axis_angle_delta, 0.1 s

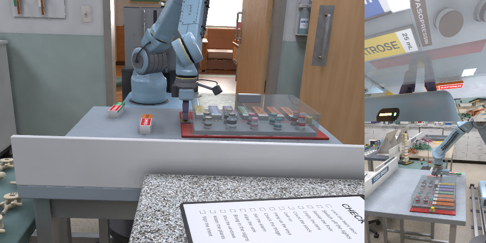R 484 152 891, 0 0 -100, 100 4 0, 17. Base. Camera 1495 142 1189, -95 0 -30, -1 100 3

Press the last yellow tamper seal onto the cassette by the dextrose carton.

rotation: 0.33 -0.94 -0.05 0.1; gripper: 5.7
base: 0.0 0.0 0.0
